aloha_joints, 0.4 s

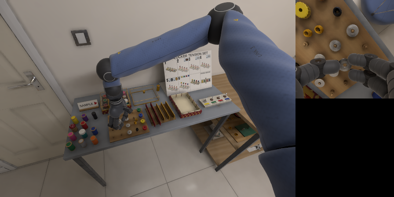R joints 103 1 -107 112 -70 5 43, 549 191 59, 0 1 -100, -92 39 0, 13, tips 0 -19 159, 15 14 160, -15 17 160. Torso joints 657. Base. Head 4 43. Camera 139 5 658, 72 5 -69, 7 -100 0
[1.795, 0.019, -1.859, 1.953, -1.221, 0.093, 0.751, 0.08, 0.000, -0.019, 0.159, 0.015, 0.014, 0.160, -0.015, 0.017, 0.160, 0.657, 0.000, 0.000, 0.000, 0.073, 0.755]

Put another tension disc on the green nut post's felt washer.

[1.830, 0.184, -1.889, 2.010, -1.217, 0.112, 0.638, 0.00, 0.000, -0.016, 0.157, 0.015, 0.013, 0.160, -0.015, 0.014, 0.159, 0.657, 0.000, 0.000, 0.000, 0.072, 0.754]
